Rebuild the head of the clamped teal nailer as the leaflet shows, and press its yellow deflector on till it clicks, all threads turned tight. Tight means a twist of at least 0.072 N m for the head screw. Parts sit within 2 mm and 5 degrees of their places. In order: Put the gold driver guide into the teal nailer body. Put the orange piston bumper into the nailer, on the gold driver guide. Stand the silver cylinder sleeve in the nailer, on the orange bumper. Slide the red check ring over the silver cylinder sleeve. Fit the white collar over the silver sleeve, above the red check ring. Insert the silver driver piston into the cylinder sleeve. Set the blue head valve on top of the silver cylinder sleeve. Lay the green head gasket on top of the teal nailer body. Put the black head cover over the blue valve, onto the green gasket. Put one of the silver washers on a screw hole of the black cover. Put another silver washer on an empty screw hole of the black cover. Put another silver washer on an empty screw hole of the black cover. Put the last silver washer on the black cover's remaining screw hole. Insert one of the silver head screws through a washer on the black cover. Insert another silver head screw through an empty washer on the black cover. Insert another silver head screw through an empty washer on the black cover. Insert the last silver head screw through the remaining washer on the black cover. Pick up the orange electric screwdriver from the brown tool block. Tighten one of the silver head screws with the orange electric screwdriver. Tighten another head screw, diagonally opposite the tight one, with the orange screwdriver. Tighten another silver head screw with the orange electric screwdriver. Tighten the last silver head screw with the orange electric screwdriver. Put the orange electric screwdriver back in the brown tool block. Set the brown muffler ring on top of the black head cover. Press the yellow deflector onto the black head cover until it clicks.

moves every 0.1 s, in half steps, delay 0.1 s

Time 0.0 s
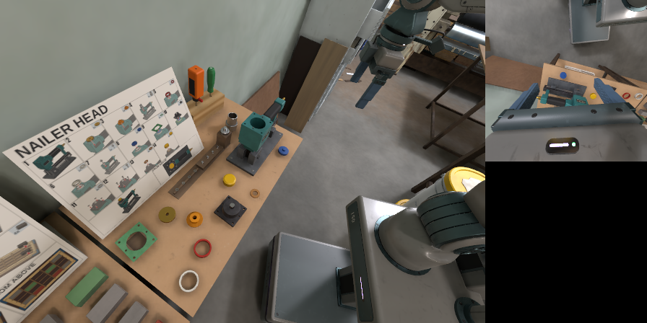C553 R592580374500600500480500402110e638504301

hold
R500494500
R500482500e500482500
R500466500e500464500
R500452500e500452500
R500444500e504454500
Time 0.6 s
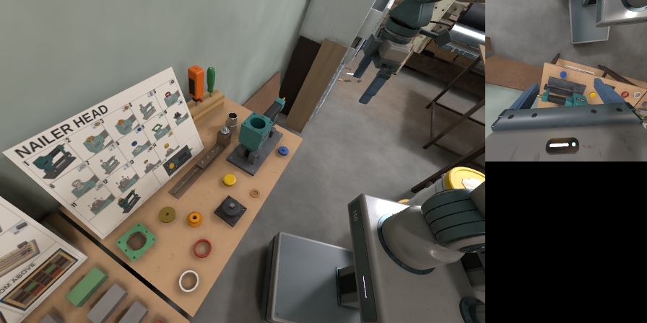C553 R592574374500600500480500402110e638498301

R500444500e504456500
R500452500e500456500
R500458500e498456500
R500460500e498456500
R500468500e496456500
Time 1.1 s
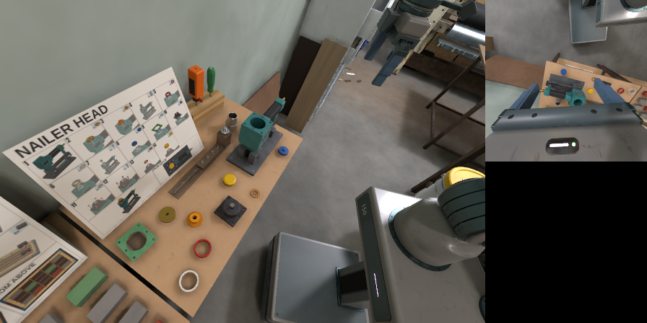C553 R592563374500600500480500402110e639489301

R500482500e496468500
hold
hold
hold
hold
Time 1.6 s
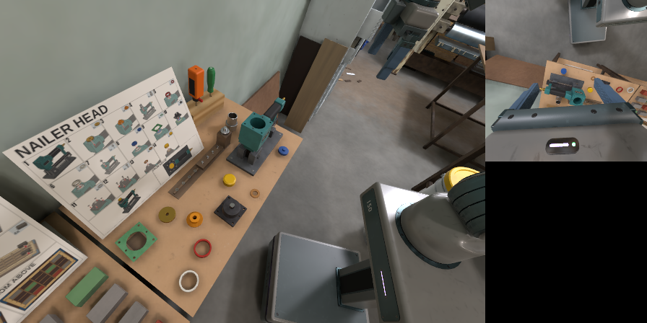C553 R592559374500600500480500402110e638483301

hold
B502500498
B508500488
B517500471
B528499453
R498500502 B536498439
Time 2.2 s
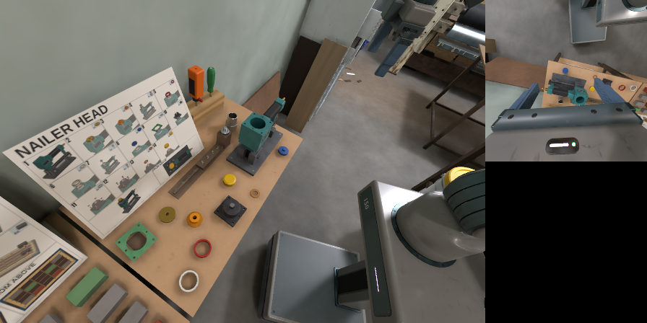C553 R592559379500600500473500404110e633483303

B543497430
B545497426
B546497427
B543497431
R502500500 B538498439
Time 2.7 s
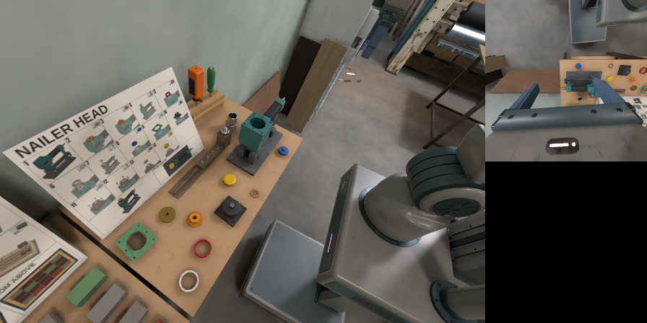C553 R595559396500600500452500412110e619483312

B530498452
B520499469
B509499486
R500500498
hold
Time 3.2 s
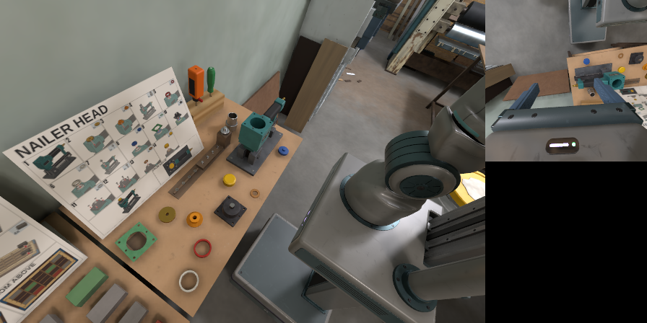C553 R598559406500600500441500419110e610483320

hold
hold
hold
hold
R486500490500502500500 B500500500
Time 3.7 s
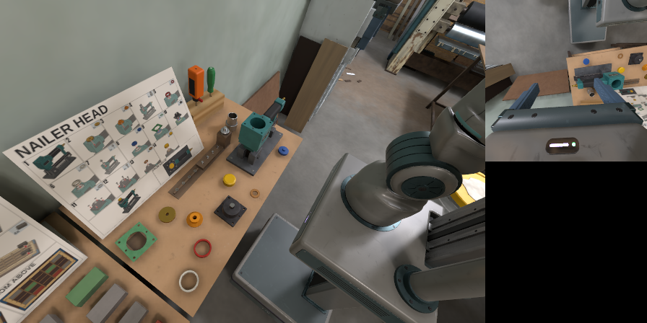C553 R598559405500600500442500419110e610483320

R470502479
R451514465500504500500
R437528455500506500500
R425540444500508500500
R419546440500508500460
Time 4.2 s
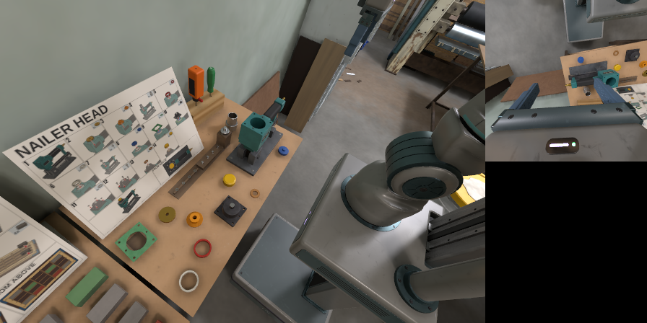C553 R585564396500600500438500421110e616483317

R415552438500508500460
R415554440500508500477
R415554440500508502500
R417554438500508502500
R417556438500508502500
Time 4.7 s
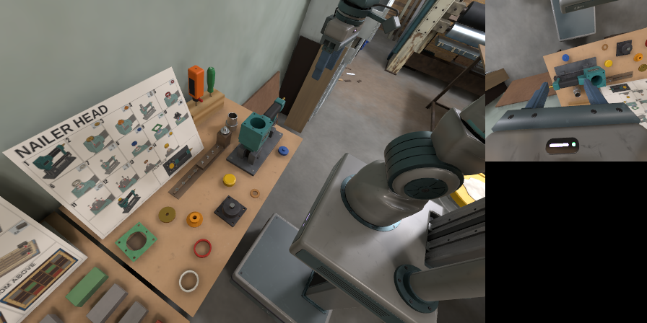C553 R563578381500600501433501426069e612483317

R417558440498508500500
R417558440498508500500
R417556440500508500500
R417556440500508502500
R417556440500508502500
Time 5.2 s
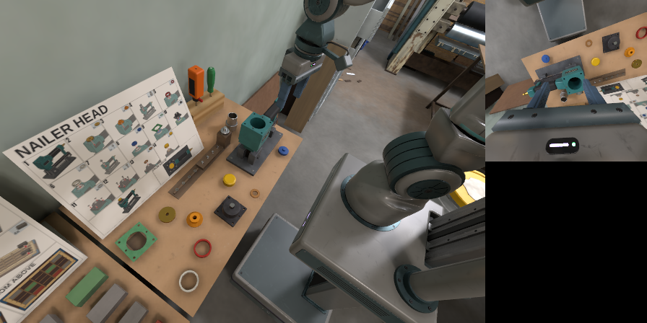C553 R542593366501600500427501431066e597483319

R417558442500508502500
R417558442500508502500
R417558440500508502500
R417558440500508502500e410526484
R419560442498508500500
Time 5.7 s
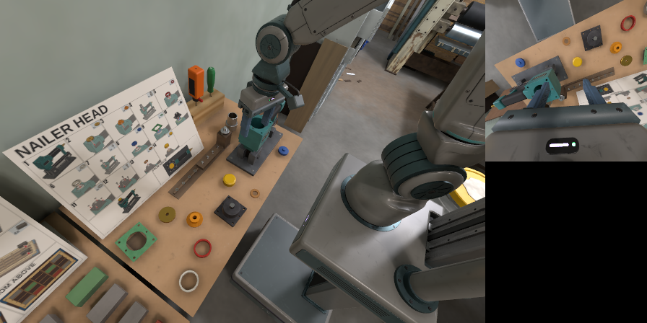C553 R522608351500600500423501437066e575487318

R417560442500508500500
R419560442500508502500
R419560442500506502500
R421562442500508502500
R421564444500508502500
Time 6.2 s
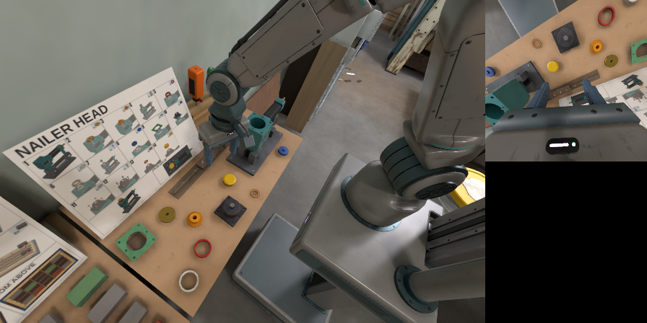C553 R501623336501600501418501442066e553498312

R421566442498508502500
R421566444498508500500
R423568446500508500500
R425568446500508502500
R431568450500508502500
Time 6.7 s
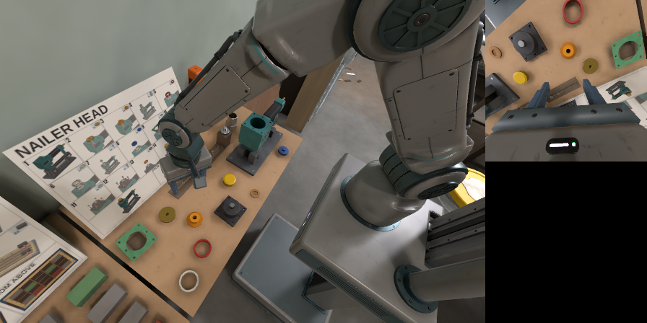C553 R481641322501600500414501448066e535514305

R439568457500508502500
R453564467
R467554475500504502500
R480542488
R490530494
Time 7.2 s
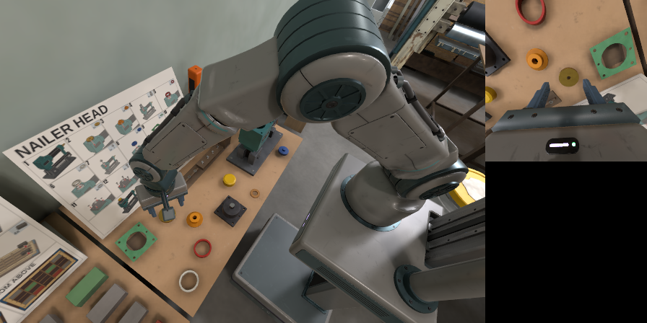C553 R470656314500600500412500452066e525529300

R498518500
hold
hold
hold
R500512500
R500524500
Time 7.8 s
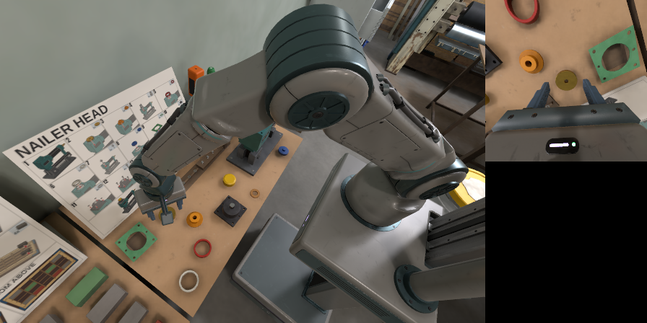C553 R470658314500600500412500452066e523531300

R500528500
R498520500
R500510500
R500504500
hold
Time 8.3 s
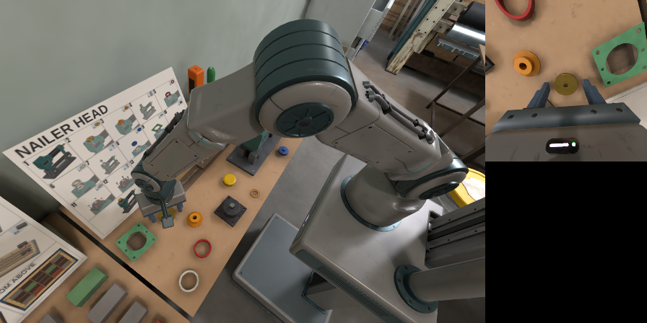C553 R470663314500600500412500452066e521534300

R500500500500502500478
hold
R502500500500500500500
hold
R500500500500500500495
hold
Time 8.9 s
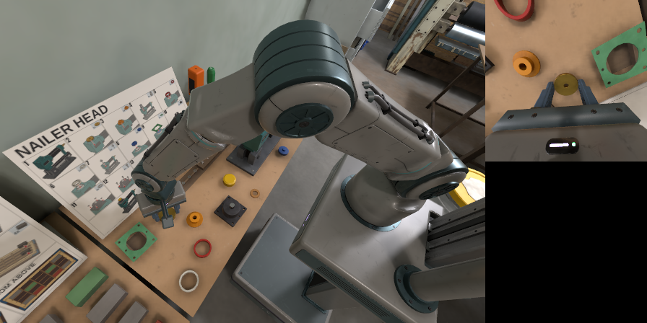C553 R470663314500600500412500453048e521534300

hold
R500482500
R502462502
R512440512500502500500
R523426525
R539418541500504500500
R553420551500506500500
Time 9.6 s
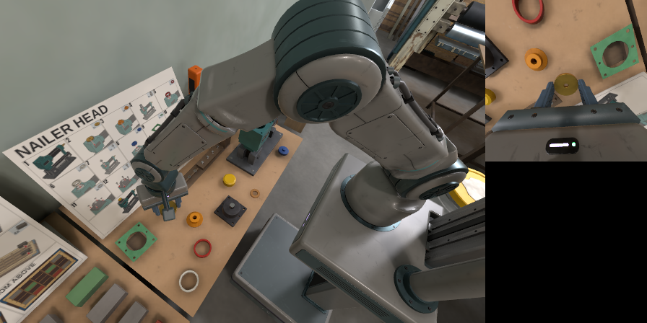C553 R472651317500600500411500454048e529522302

R563426559500506498500e554432523
R565430565500506498500e553436525
R567434567e555440529
R569438570500506500500
R571440570500506500500
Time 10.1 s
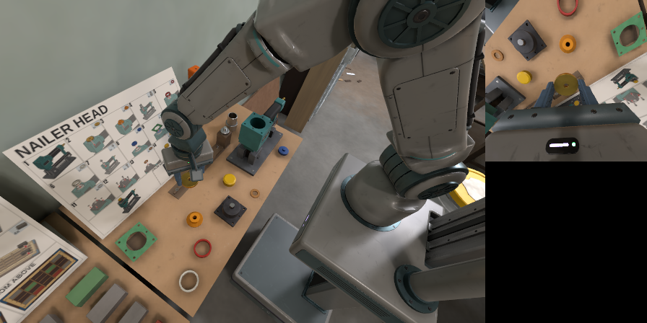C553 R487634331500600500409500458048e540508308

R571442570500506498500
R571444570500504498500
R572446572500506498500
R572446574500506500500
R574448574500506500500
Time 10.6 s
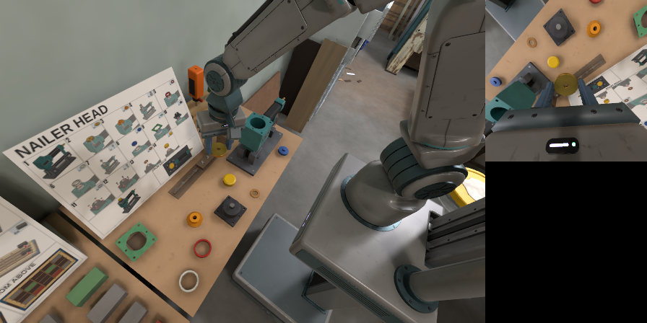C553 R507618350500600500407500463048e559494317

R574454572
R574458574500504498500
R571468570500506498500
R565480565
R553500551502504500500
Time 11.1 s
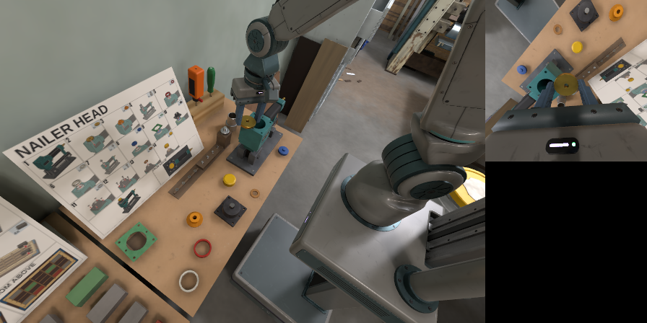C553 R525608368500600500406500467048e572489323

R537518537
R520526520500502500500
R506524508
R502514502
hold
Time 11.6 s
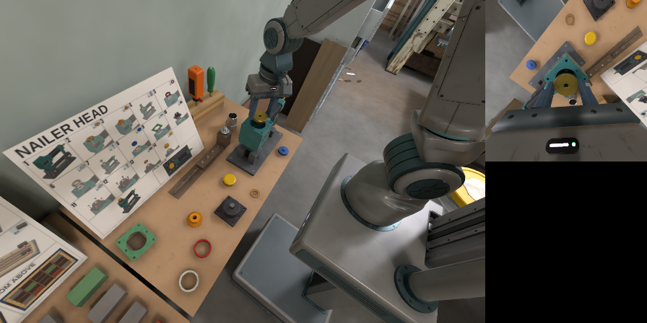C553 R532612375500600500405500469048e570490327

hold
hold
R500500500
R500504500
R500508498
R498510498
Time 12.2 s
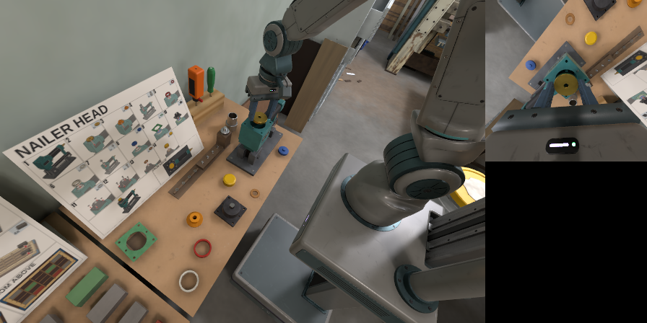C553 R532613375500600500405500469048e569490327

R500510500
R500510500
R500508500
R500508500
R500508500
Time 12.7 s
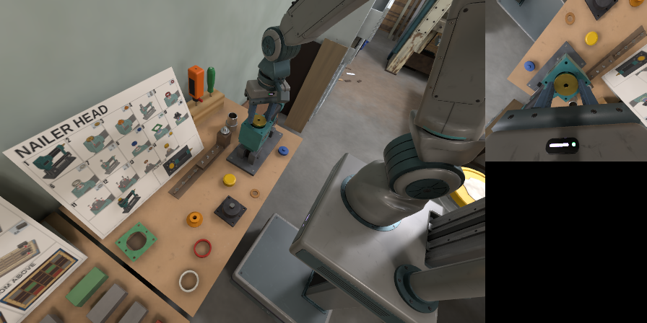C553 R532616375500600500405500469048e567491328

R500508500
R500508500
R500506500
hold
R500500500
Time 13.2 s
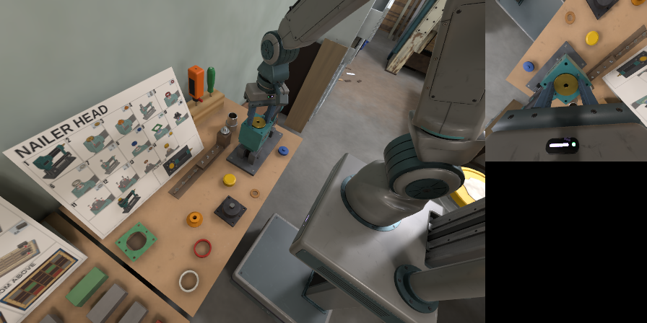C553 R532618375500600500405500469048e566492328

hold
hold
R500500500500500500510
R500500500500500500507
hold
hold
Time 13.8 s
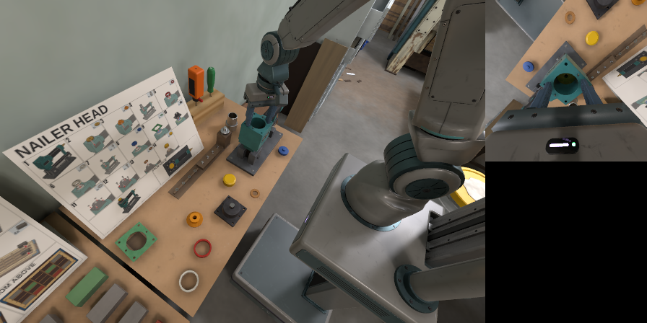C553 R532618375500600500405500469055e566492328

hold
hold
R500482500
R498464498
R488450482500502500500
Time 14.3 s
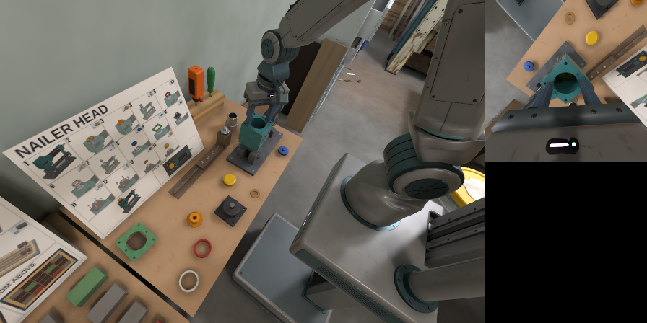C553 R532616375500600500405500469055e567492328

R477454461
R459480437500502500500
R448512419500502500491
R442534411500504500500e461514465
R442544411
